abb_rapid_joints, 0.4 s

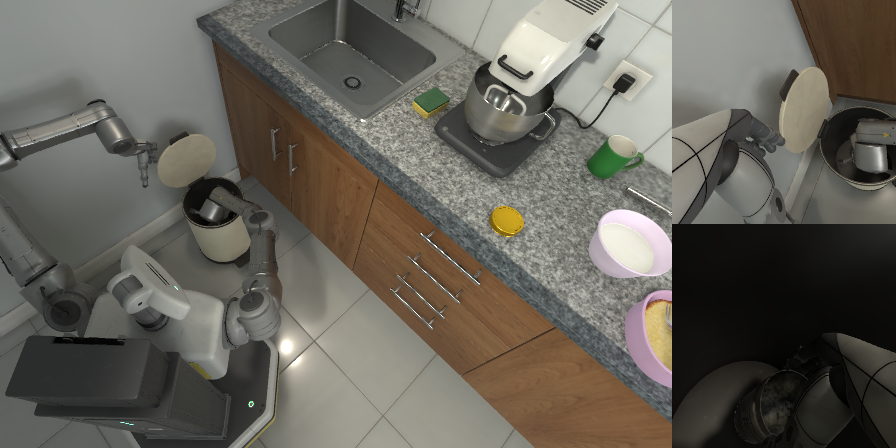R joints 69 10 -88 44 -126 55 -100, 680 38 137, -17 8 -98, 95 -26 -18, 71, tips 12 9 134, 25 94 135, 7 98 135, -11 92 131. L joints 125 67 -105 101 -76 73 -115, 563 167 659, -24 -5 -97, -95 -18 24, 104, tips 9 10 133, 25 -112 135, 6 -113 135, -11 -113 132. Torso joints 184. Camera -235 -359 1744, 50 -7 -86, 1 -100 8
T_ROB_R: MoveAbsJ [68.6,9.8,-87.9,44.0,-125.9,54.7,-100.0], vmax, fine, tool0;
T_ROB_R: g_MoveTo 71.5;
T_ROB_R: Set_thumb [11.7,8.7,133.8];
T_ROB_R: Set_index [25.4,94.5,135.4];
T_ROB_R: Set_middle [6.6,98.2,135.3];
T_ROB_R: Set_ring [-11.2,92.3,131.2];
T_ROB_L: MoveAbsJ [124.5,66.7,-105.4,100.7,-76.3,73.1,-115.2], vmax, fine, tool0;
T_ROB_L: g_MoveTo 103.7;
T_ROB_L: Set_thumb [8.7,10.2,133.0];
T_ROB_L: Set_index [24.9,-112.4,134.9];
T_ROB_L: Set_middle [6.5,-112.6,135.3];
T_ROB_L: Set_ring [-11.2,-113.0,131.5];
Set_torso [184.5];

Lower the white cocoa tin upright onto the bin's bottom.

T_ROB_R: g_MoveTo 80.0;
T_ROB_R: Set_thumb [10.4,3.3,133.7];
T_ROB_R: Set_index [25.6,100.7,135.3];
T_ROB_R: Set_middle [6.6,104.1,135.3];
T_ROB_R: Set_ring [-11.3,98.4,131.2];
T_ROB_L: Set_thumb [8.8,9.9,133.1];
